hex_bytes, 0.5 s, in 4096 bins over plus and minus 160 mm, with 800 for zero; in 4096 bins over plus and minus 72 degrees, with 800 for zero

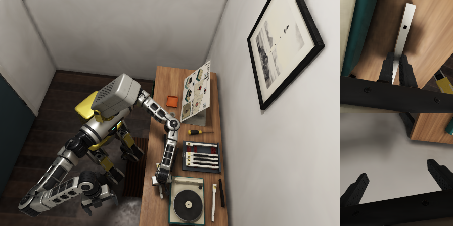R -180 1089 133, 23 91 -36, 93 -9 37, 110. L 96 1376 309, 0 100 0, -99 0 -16, 12. Base. Camera 1404, 10 85 51, 99 -11 0

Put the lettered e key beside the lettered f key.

8008008008008008000007E97EC6A48068027FAFF1800800800
